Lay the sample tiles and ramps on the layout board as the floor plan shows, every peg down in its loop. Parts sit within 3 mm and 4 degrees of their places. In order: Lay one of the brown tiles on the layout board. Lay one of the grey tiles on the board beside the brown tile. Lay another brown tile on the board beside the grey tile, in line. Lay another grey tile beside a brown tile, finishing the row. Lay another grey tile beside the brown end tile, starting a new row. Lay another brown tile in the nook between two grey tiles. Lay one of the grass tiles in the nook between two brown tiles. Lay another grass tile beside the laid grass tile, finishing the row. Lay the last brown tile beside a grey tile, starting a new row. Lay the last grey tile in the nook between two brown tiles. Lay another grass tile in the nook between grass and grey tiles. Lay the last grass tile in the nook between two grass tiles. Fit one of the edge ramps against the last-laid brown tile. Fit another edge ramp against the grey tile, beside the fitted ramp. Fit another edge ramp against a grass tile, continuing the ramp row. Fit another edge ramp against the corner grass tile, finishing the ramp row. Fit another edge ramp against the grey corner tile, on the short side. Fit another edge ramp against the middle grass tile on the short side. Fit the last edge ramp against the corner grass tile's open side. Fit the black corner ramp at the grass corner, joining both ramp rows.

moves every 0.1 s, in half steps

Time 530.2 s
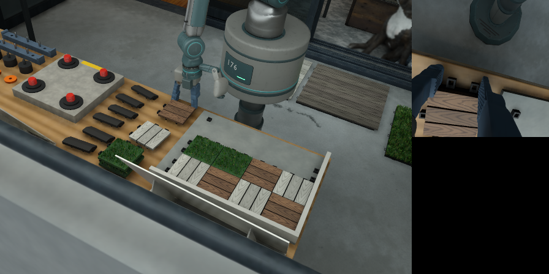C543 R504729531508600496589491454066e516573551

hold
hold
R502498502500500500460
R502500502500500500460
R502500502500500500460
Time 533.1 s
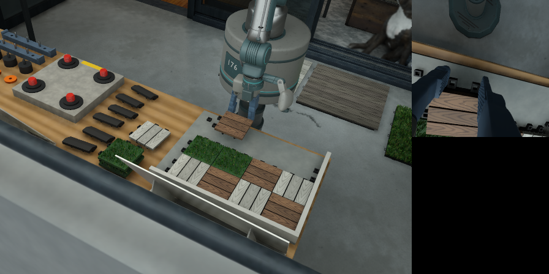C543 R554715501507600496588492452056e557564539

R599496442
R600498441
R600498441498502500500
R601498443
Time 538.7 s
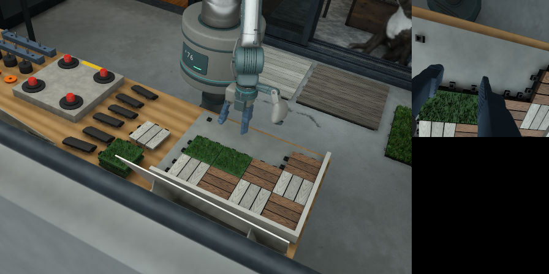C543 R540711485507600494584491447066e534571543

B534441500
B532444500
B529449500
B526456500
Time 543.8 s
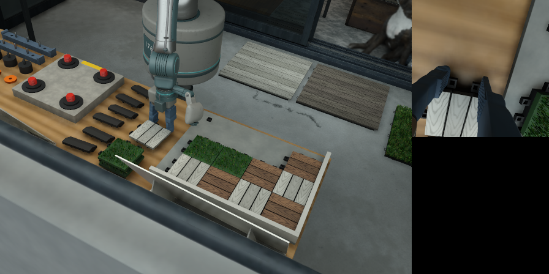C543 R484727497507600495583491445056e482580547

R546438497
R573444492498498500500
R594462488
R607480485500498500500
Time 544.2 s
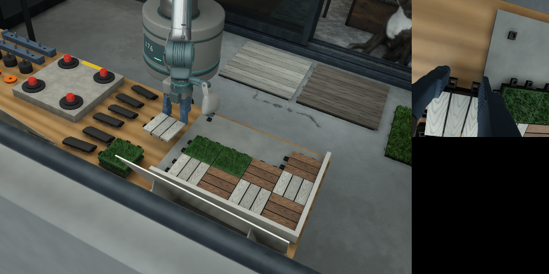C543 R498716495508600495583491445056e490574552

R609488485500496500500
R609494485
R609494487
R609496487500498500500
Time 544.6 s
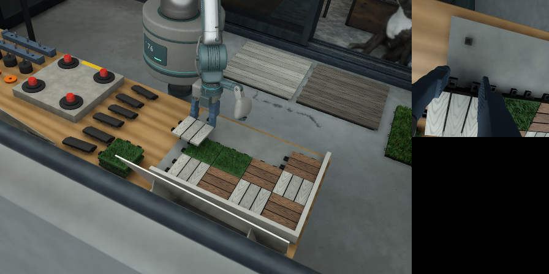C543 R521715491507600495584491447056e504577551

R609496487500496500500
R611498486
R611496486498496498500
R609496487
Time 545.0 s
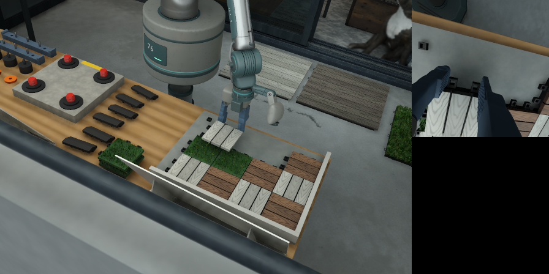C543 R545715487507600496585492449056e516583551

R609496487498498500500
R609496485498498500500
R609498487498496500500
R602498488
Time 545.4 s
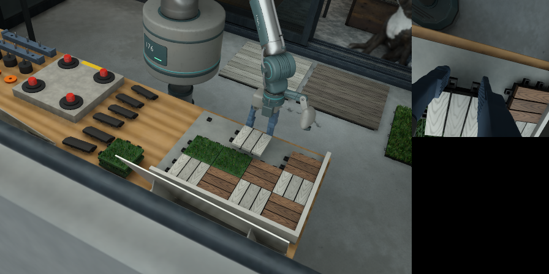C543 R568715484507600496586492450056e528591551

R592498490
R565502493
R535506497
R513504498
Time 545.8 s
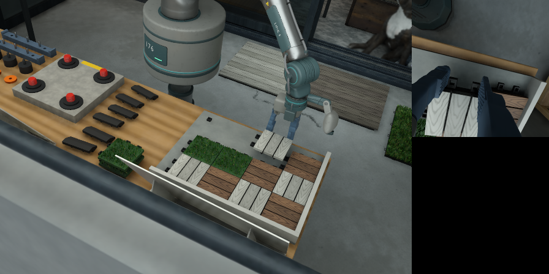C543 R582716482507600496587492451056e536598551

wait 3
R499496504
hold
R499496504
hold
R499496504
hold
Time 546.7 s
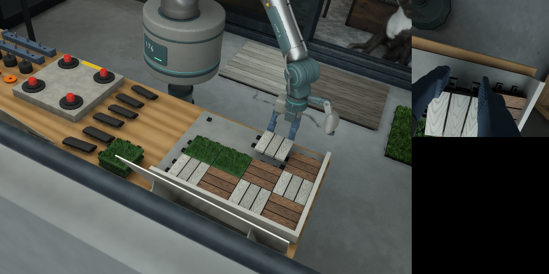C543 R583717482508600496587491451056e536599551

hold
R500506502
R500516498
R501526496500498500500
R503528495
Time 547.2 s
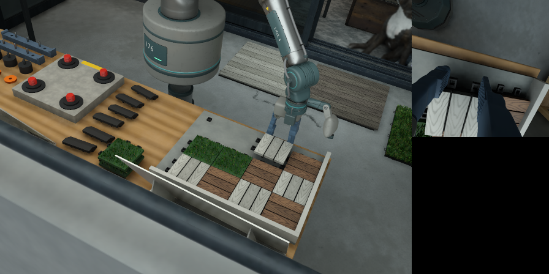C543 R583720481508600496587492451056e536602550

R503524496
R500514500
R500506502
R499504504500500498510
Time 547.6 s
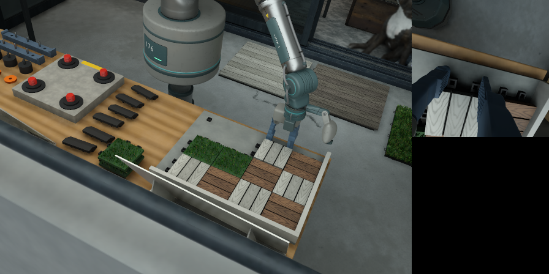C543 R583725480508600496587491451056e537605548

R500502502
hold
hold
hold
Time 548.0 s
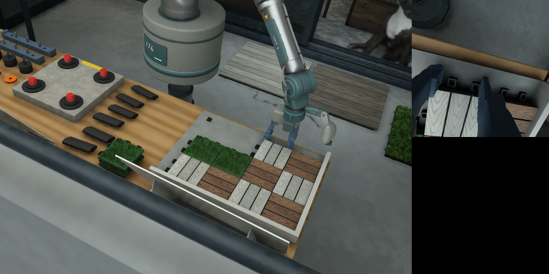C543 R583725480509600497587491451066e537606548

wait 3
R503484507
R503470507
R491450504
R471442502
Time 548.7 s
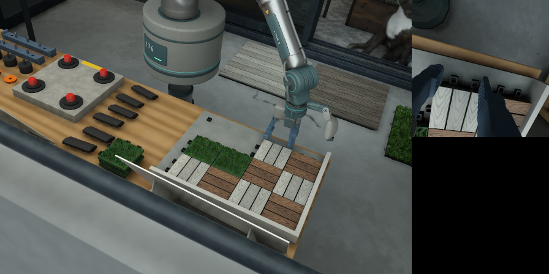C543 R583720481509600496587491451066e536602549

R440446496
R412460492
R396474491
R392482490
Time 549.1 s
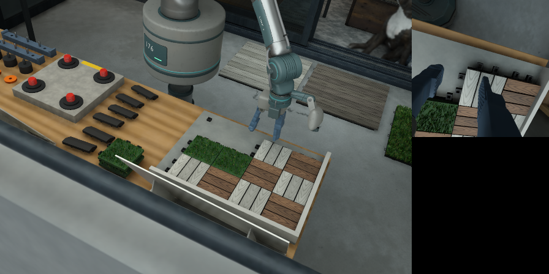C543 R566712479509600496587490451066e526591550

R391490492
R392494490500502502500
R392494490
R390494490
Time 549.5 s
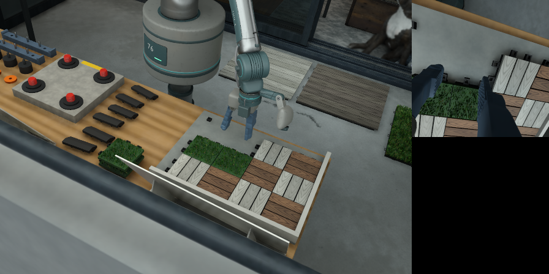C543 R543711477509600496587490451066e514586548

R390494490
R389496492
R391494492
R392492490
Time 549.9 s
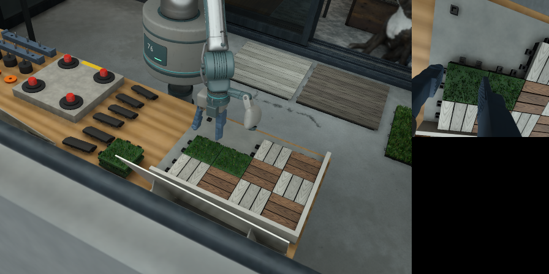C543 R520710474509600496587490451066e501583546

R392494490
R392496490
R392496490
R392494490
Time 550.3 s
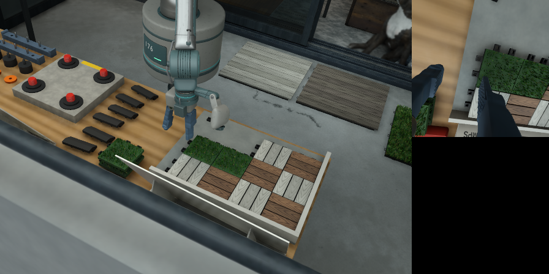C543 R497709472509600496587491451066e489582545

R392494490500502502500
R392494490
R398494492
R409496494500500502500
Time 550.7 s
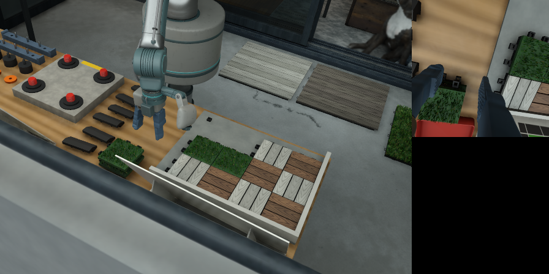C543 R474709470508600496586491450066e477584545

R438504496
R465510499
R487508502
R496500501
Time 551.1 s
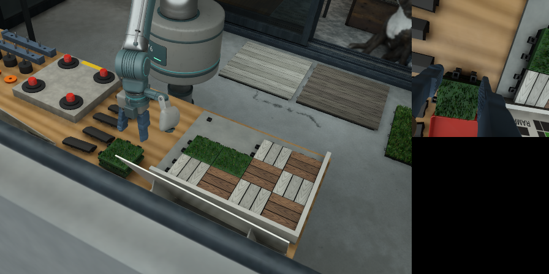C543 R465711469508600496586491450066e472586544

hold
hold
R499506504
R501518504
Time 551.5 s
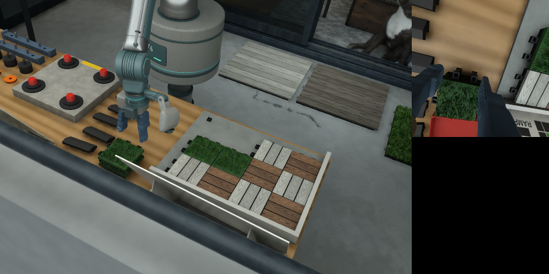C543 R465712469507600496586492450066e472587543

R501536504
R499546504
R497540504500498500500
R497524504
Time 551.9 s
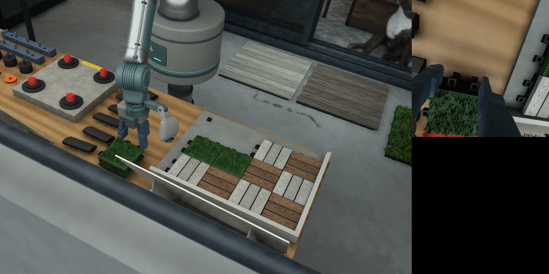C543 R465721469507600497587492451066e471592540

R498510502
R498504502
R498500502
hold
R499498504500500500460
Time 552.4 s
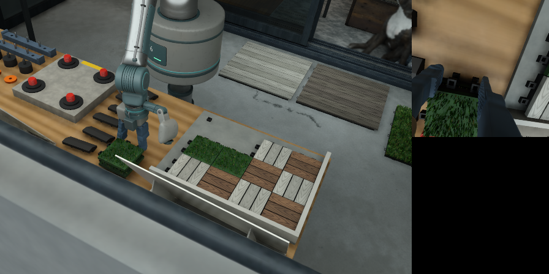C543 R464722469507600496587492451066e471593540

R499498504500500500460
R500498502500500500460
hold
hold
R501496504498500502460
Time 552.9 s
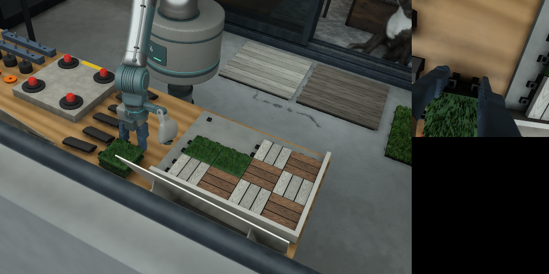C543 R464722468507600496587492451056e471594539

R501496504498500502490
R502496502500500500490
R500496502500500500490
R500498502500500500500
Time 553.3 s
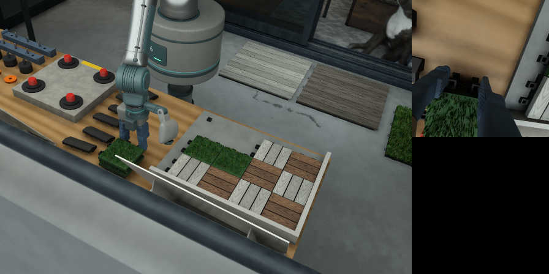C543 R464722468507600496587492451056e471593540

R499496504
hold
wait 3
R500484502
R504470503
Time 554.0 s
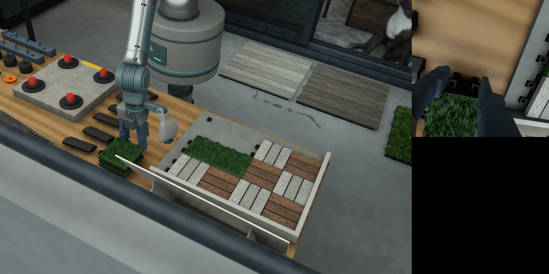C543 R464721468507600496587492451056e471593540

R525458509
R550456516
R577466524
R596480530
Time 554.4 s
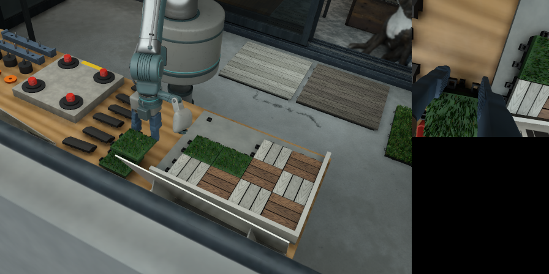C543 R473714471507600496587492451056e477586543

R605492533
R606498532
R604500531
R604500531
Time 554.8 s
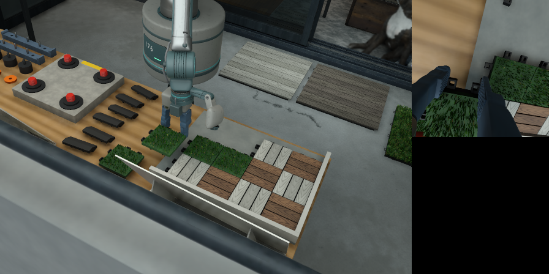C543 R496714477506600496587492451056e489582546

R605500533
R605500533
R606498532
R605500533
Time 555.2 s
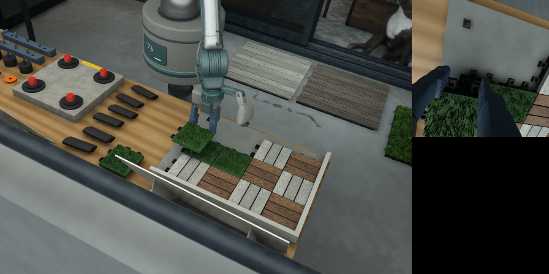C543 R521714484507600496587492451056e502580548

R605500533500498498500
R604500531
R604500531
R604500531
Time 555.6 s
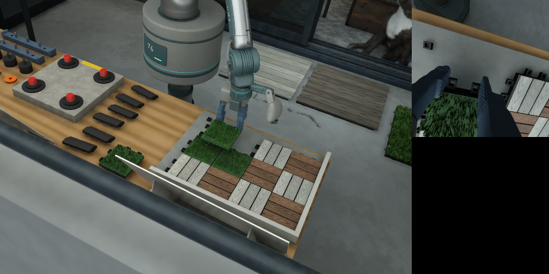C543 R543715490507600496587492452056e514581551

R600500530
R588500528
R561504520
R534508513
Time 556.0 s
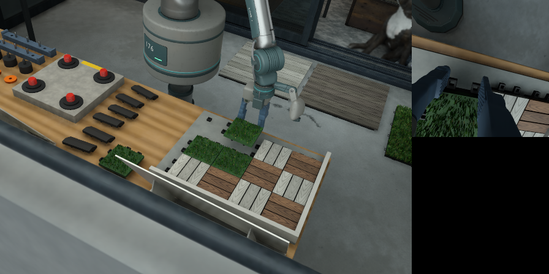C543 R559716494507600496587492452056e524583554

R513506505
R504500503500500500500
hold
hold
R500504498
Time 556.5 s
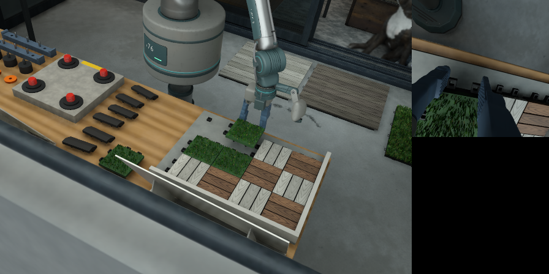C543 R560717495507600497587492452056e525584554

R501514494500500500500
R502524490500500498500
R502530490500500498500
R501524494500500498500
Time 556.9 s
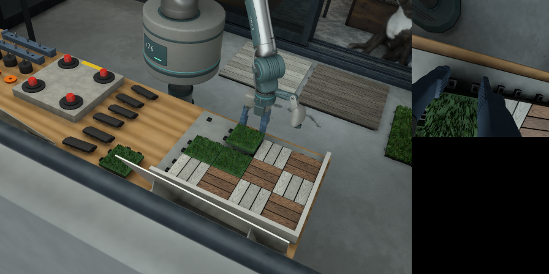C543 R561722492508600497587492452056e526588551

R500516500
R500506502
R500504502500500500510
R500502502
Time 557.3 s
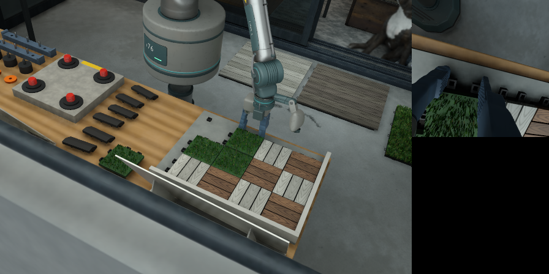C543 R561725492509600498587491452056e526591550

hold
hold
hold
hold
R503484505
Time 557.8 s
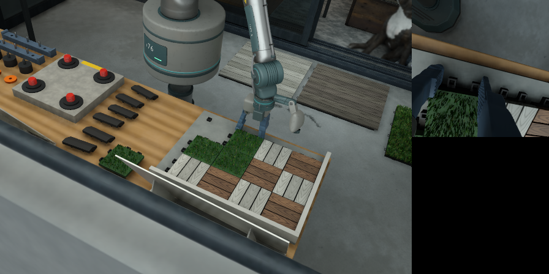C543 R561725492509600498587491452066e526591550

R505468507
R497452505
R482446500
R447452489
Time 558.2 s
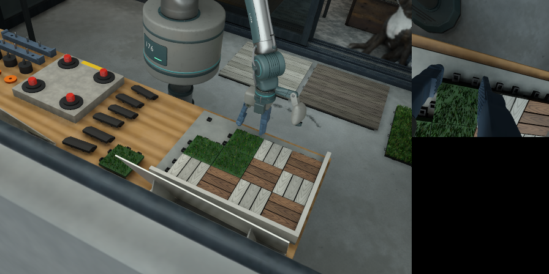C543 R560717492509600498587491452066e524585553

R416466479
R395482475
R391492476
R389498476
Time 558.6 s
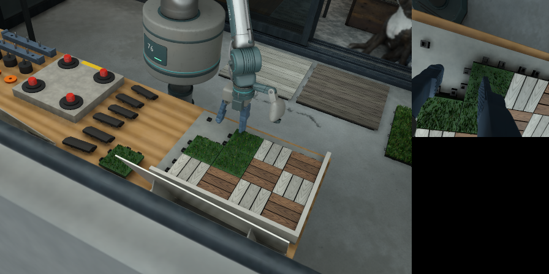C543 R540713487509600498587491452066e513581551

R389500474498500502500
R387500473
R389500474
R389500474
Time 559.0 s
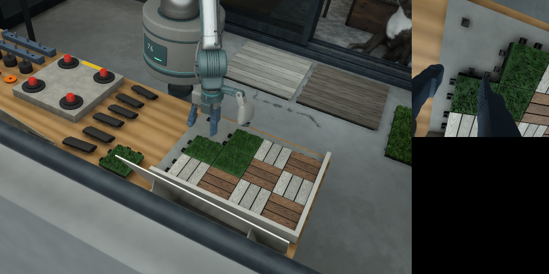C543 R516714481509600497587491452066e500581548

R389500474
R389500476498502502500
R389502476
R389502476
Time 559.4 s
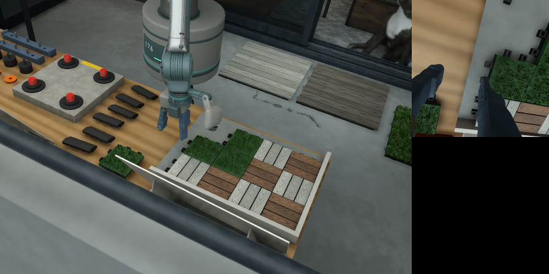C543 R492714475509600496587490451066e486583545

R389502474
R395500475
R404502479498500502500
R433506487
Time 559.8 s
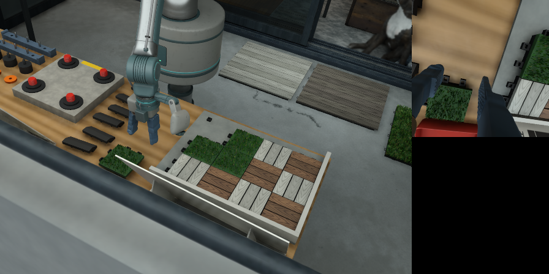C543 R470715470509600496587490451066e474588542

R463512492
R488508498
R496500501
hold
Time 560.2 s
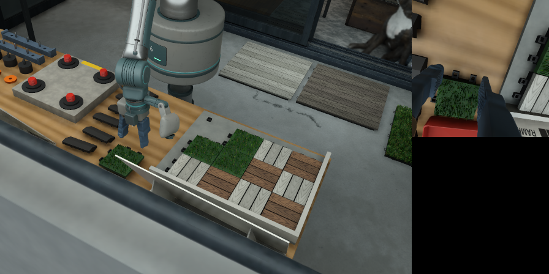C543 R465717469508600496587491451066e472590541

hold
R500508502
R500520502
R499536504
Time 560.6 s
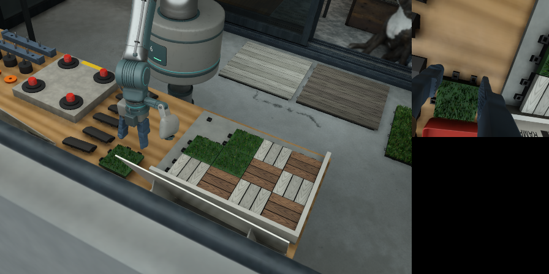C543 R465719469508600496587491451066e471591541

R499542504
R497538504
R498524502
R498512502
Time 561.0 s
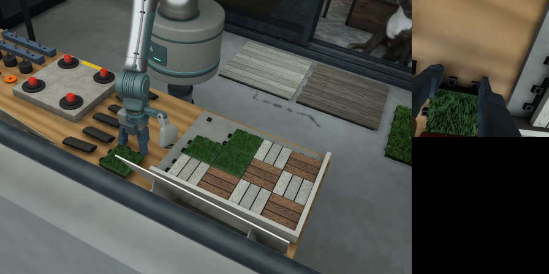C543 R464727469508600496587491451066e471597538

R498504502
R498500502
hold
R499498504500500500460
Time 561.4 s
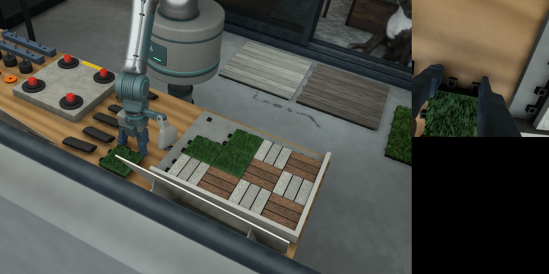C543 R464729468508600495587491451066e470597538

R499496504500500500460
R500496502500500500460
R500498502500500500460
R502498502500500500490
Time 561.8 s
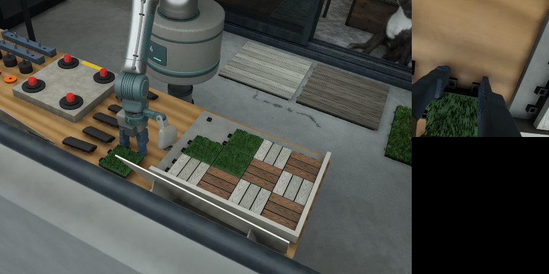C543 R464728468508600496587491451055e470598538

R502498502500500500490
R502498502500500500490
hold
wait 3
R499486504
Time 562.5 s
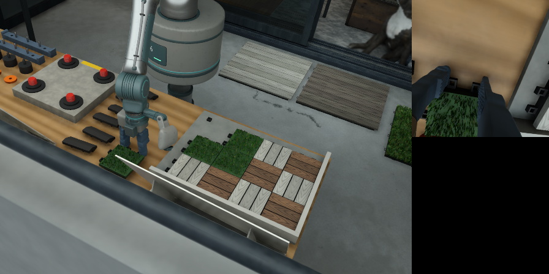C543 R464729468508600496587491451055e471598538

R503470505
R516448511
R536438522
R562444535
